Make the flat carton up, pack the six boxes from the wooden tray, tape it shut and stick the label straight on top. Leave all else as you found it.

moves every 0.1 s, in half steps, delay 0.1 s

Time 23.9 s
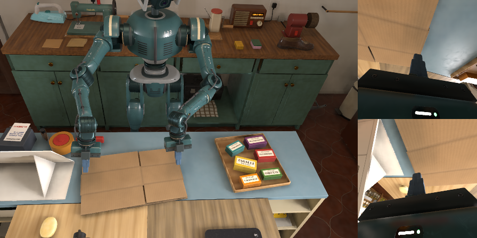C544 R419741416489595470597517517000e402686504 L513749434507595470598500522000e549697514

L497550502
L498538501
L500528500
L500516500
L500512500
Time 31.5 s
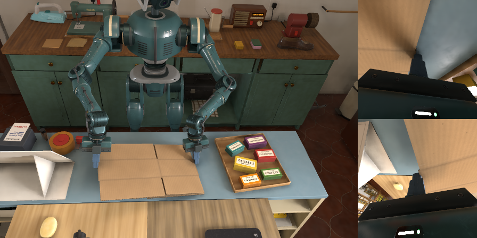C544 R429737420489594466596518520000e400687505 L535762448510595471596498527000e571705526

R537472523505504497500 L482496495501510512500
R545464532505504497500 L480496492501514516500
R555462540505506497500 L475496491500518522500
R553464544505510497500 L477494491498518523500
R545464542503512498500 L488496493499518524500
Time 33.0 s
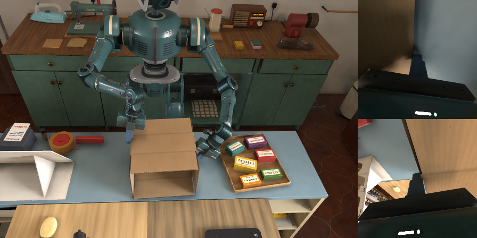C544 R460720440484595475599517502000e412682502 L531760444443578475582557491000e575710532

R445512496
R433516497
R430520496
R431526498
R433530497
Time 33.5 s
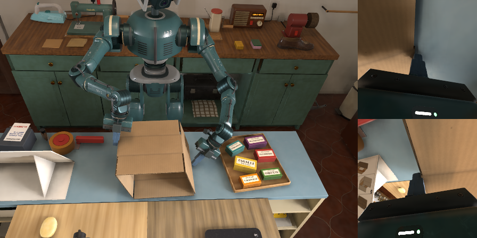C544 R444725439484595475599517502000e399685505 L531760444443578475582557491000e575710532

R440532497e457508519 L500498500
R447530497 L500494500
R461524499 L503480501
R473516499 L507464503
L511448505498500497500
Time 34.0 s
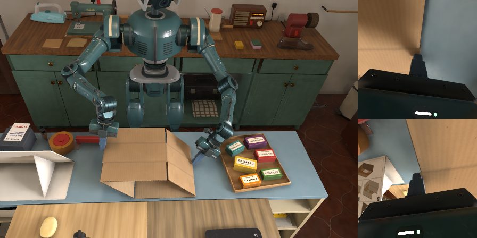C544 R432731438485595475599517503000e391687508 L531757444443578475582557491000e576709532

R496502501 L511442512494500492538
R500500500 L505450523487500484500
L502462535482498476500e553486537
L498472544477498472500
L497474550474498472500
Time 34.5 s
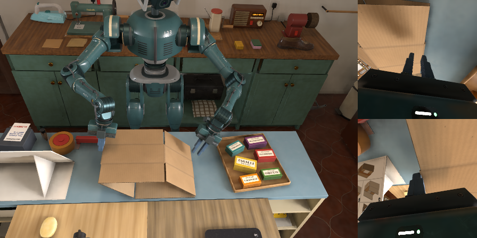C544 R431732438484595475599517502000e390687509 L533745450454582466589544487024e585706537

L494476552473498470500
L494474552472498468500
L489478553473498467500
L486482555472498466500
L480486557470496462500
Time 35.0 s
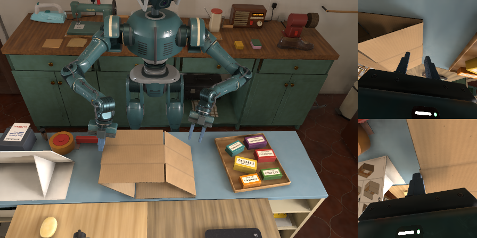C544 R431732438484595475599517502000e391687509 L530738466481580443598509481038e595704548

L475486560466496460500
L472486559466496460500
L470486556466498460500
L464488543467498462500
L458492528468496463500
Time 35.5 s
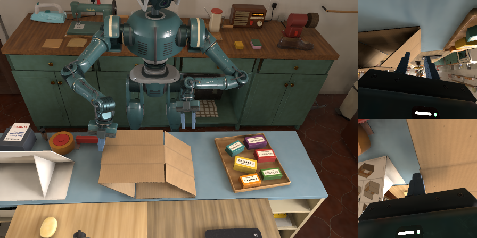C544 R431732438484595475599517502000e391687509 L522735480509561421594470487038e589711546

L452496510470496465500
L446498498471496467500
L441498491472496468500e421522457
L446498490475498469500
L460498493480498477500
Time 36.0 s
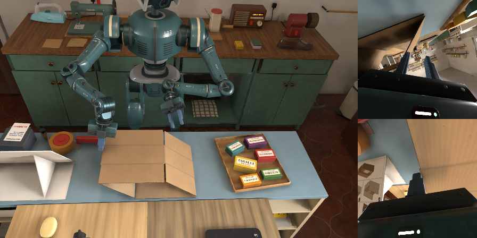C544 R431732438484595475599517502000e391687509 L509734480526534409581441501038e570719536

L473500496487498484500
L486500497
L494500499498500497500e493510504
hold
hold
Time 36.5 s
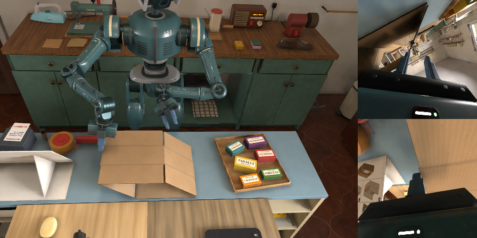C544 R431732438484595475599517502000e391687509 L505734480529526408576436506038e564721534

hold
L501506494499500496500
L502512484501502490500
L503520472502502482500
L503526462503500476500
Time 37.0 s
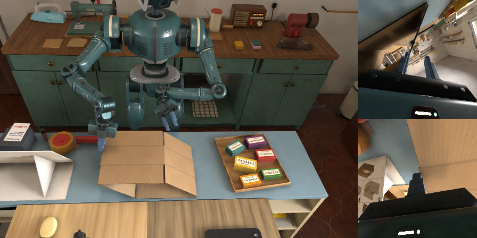C544 R431732438484595475599517502000e391687509 L505736478529525408573432505038e564721534

L506528455502500477500
L510524453502502484500
L514518452500502493500
L517512453501500497462
R500498500 L515508461e503488491
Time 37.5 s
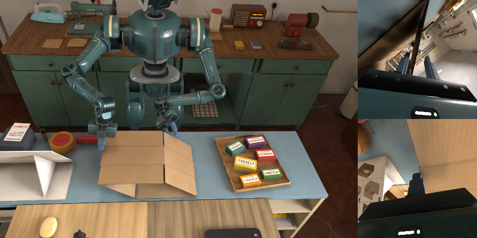C544 R431732438484595475599517502000e391687509 L508742464532521408562422504033e563719532

R497494499 L510506472e504488492
R490480499 L506504484
R483468499
R479462504496502498500
R479462512493502493538
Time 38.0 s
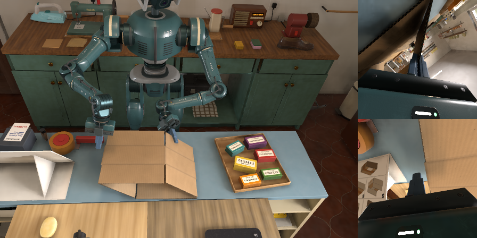C544 R428726438485595474599516502000e388685510 L510743460532522408562422504003e563718531

R484474523488504486500
R488490532482506481500
R491500537477508477500
R493502540476508475500
R494502542478508474500
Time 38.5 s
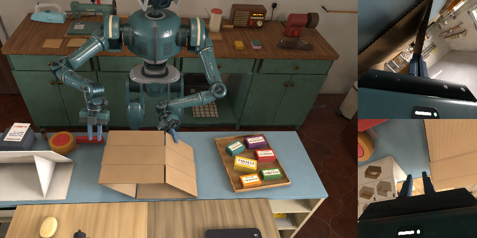C544 R425723446499591459600498495034e372688521 L510743460533522408562422504003e563718531

R497502543477508472500
R503504548474510472500
R510506555474510472500e444500575
R519508562473510470500
R526508564472510468500
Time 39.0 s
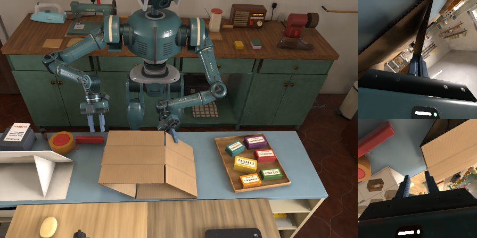C544 R426724458515579440596474490038e360690536 L510743460533522408562422504003e563718531

R530510567471510467500
R528510563471510467500
R525516553472508468500
R524522537473508470500
R523532516473508470500
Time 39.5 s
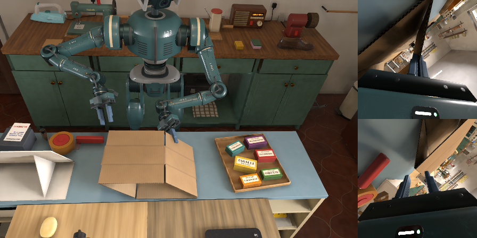C544 R433728474530551419581442493038e351692556 L510743460533522408562422504003e563718531

R520540501473508470500
R520544494474510472500
R519542492476508475500
R517534482481506482500
R516528470487504487500e533554500
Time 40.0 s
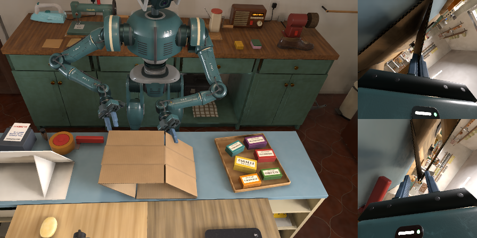C544 R438738474533527410566425501038e356706561 L510743460532522408562422503003e563718531

R517520457493504493500e531542482
R517514450e530532473
R516512451e528524470
R515510454e523518470
R512508461e521514474
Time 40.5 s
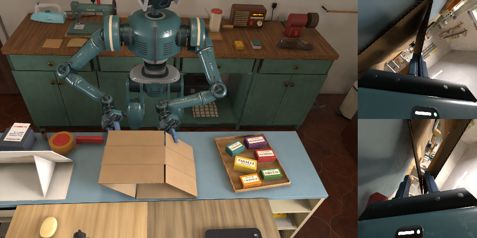C544 R442742462532522408563422503038e364717557 L510743460532522408562422503003e563718531

R509506470500500500462e516510480
R505504482
hold
R501502497
hold
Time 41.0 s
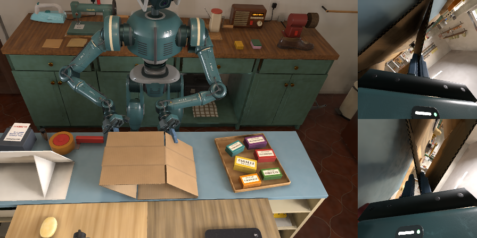C544 R444743457532522408563422503007e367719553 L509743461532522408562422503003e563718531

hold
hold
hold
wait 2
R494492499504502507500 L502488499501500504500
R494478499508502509500 L502472499504500507500
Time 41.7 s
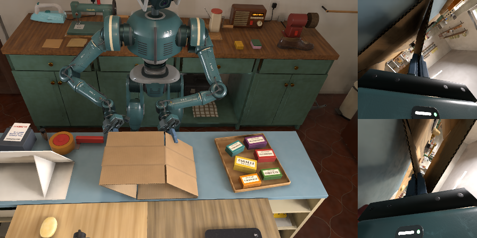C544 R445743457533520408562421504003e368720553 L510743461532522408562422503003e563718531

R493452497513500516500 L502446499509498513500
R496432498517500522500 L503430501515498519500
R496420498520500527500 L504418499518496524500e513468484
R496418498524498529500 L504416499520496527500e509466482
R496416498528496534500 L506416501524492532500e503468479
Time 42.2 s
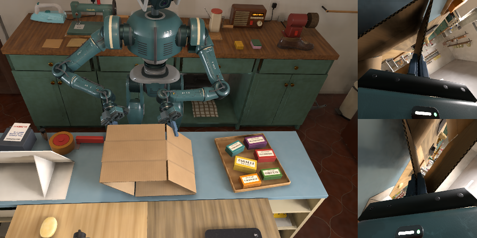C544 R445730456529536412573431496003e363707544 L509729460529537412573432495003e566713529

R497418499530494538500 L507418500526490536500
R500422500531492539500 L512420499529488536500
R502428499533490538500 L512426499529484536500
R501434497533488538500e541438432 L510432501530482535500
R502440499532486537500e546436436 L512438499530480535500e480460473
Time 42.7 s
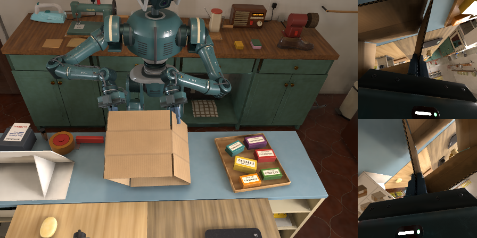C544 R446709456521565427591460490003e367691527 L510709461519565427591460488003e564706523

R503444498532484537500 L513444498530478535500e493446471
R503450498533482536500 L514450500531476532500e506432472
R503458498532480534500 L514458500530474531500e514426478
R504466499532478534500 L514462500532470529500e516428485
R504472499533476531500 L514468500530468528500e512440489
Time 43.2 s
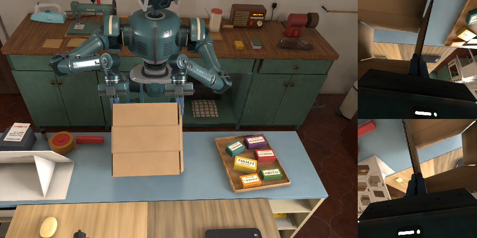C544 R448695456507589455600493502003e383674511 L513695461505589454600494500003e563688515

R506478498532474529500e552438473 L514476500531468525500e506448491
R504484499533472528500e546428479 L514482500530466523500e508456494
R504488499532470527500e548430485 L514488500532466522500e505460497
R503496501533468524500e550440488 L514494500532464519500e502464499
R502500499533468524500e553446489 L513500501533462517500e502472496
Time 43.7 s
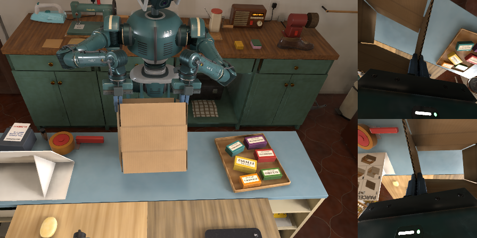C544 R451690456495598480596510526003e393661506 L515690461493597479596512524003e565679514

R500504500533466521500e555454492 L511504502533462514500e498476501
R500508500532466519500e558460493 L511506502533460514500e499480498
R498512501531464518500e556468494 L510510501533460510500e498482497
R496514501532464515500e557476496 L508514502533460507500e495484496
R494516502531466511500e554484495 L507516503534464504500e493486497
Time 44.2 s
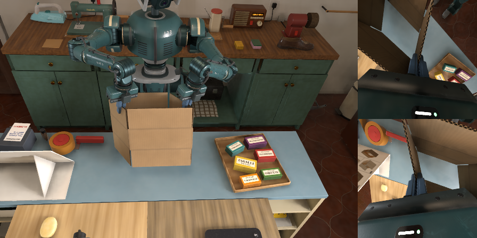C544 R453692456483598505581511558003e408650504 L517691461481598504581514557003e565674514

R492516503528472510500e553488496 L508516504531470503500e493488497
R494514502520490508500e542492498 L509512503524488501500e491480497
R494510502512512507500e528500498 L509508503518510498500e488472496
R492504503505532504500 L509504503509530496500e482464495
R492502503501544504500 L509500503505542497500e481458496
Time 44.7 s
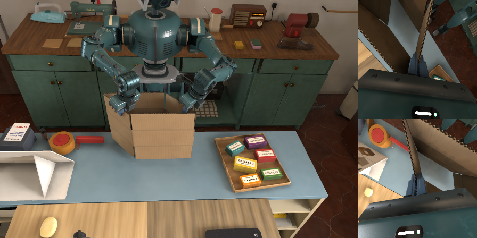C544 R454695457477594525571499570003e420648503 L517695462475594523572503570003e562669513

R494502502499550506500 L509500503502548496500e479456497
R497504502499552506500 L511502502502550496500e474460498
R497508502501552504500 L510506501501550497500e473468496
R498512501501550504500 L510510501501548497500e476476497
R498514501501546504500 L507512500499544496500e480486499
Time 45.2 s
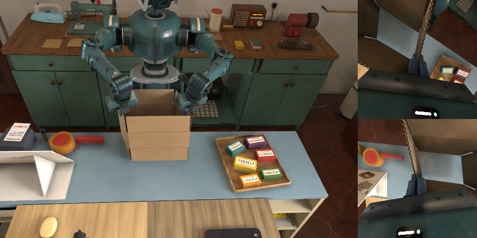C544 R454696458489594533594499534003e419650502 L518696463487594532594502534003e557660512

R498516501501538504500 L507514500499536496500e484494498
R497518502501524504500 L506518498499522496500e490496499
R496522501499512503500 L504520499499510498500e499498498
R496522501 L504520499e506500501
R496518501 L504516499e502496499
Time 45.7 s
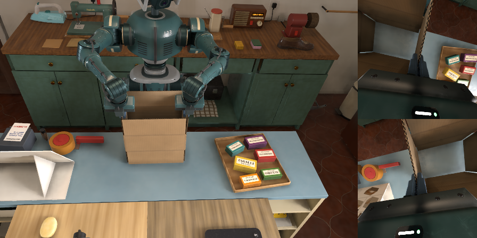C544 R454700458498594535600499507003e415653502 L519700463496594534600502507003e554658511

L502512496498500497500e500498500
R492518498
R492518498 L499506496
hold
hold
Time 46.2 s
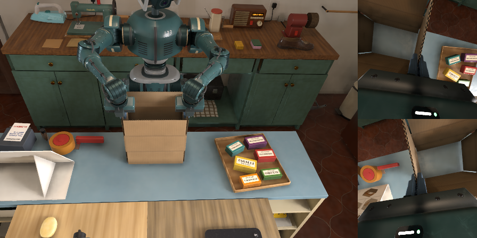C544 R455700458499594535600499507003e415653502 L520702463497594535600501506003e554658511

R498502497500500500500
hold
hold
hold
R500500500500500500500
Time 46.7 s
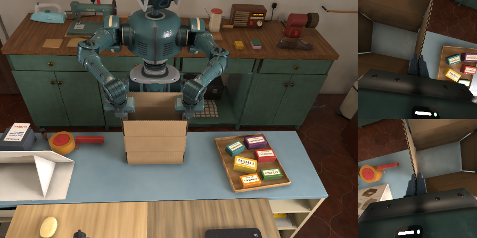C544 R455700458500594535600498507003e415653502 L520702463497594535600500506003e554658511

hold
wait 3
R500500500500500500529 L500502500499498498540
L500502500499498498540
L499500498497500499540
L500500500498500501540
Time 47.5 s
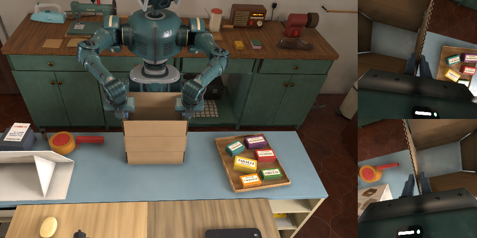C544 R455700458500594535600498507021e415653502 L520702463498594535600500507017e554658511

L500498500500500500540
L500500500500500500540
L499500498500500500540
L500500500500500500540
L500500500500500500540
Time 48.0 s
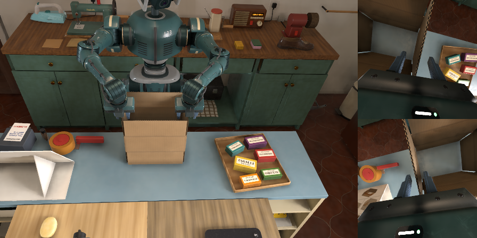C544 R455700458500594535600498507032e415653502 L520702463498594534600500507066e554658511

L500500500500500500540
L500500500500500500535
hold
hold
hold
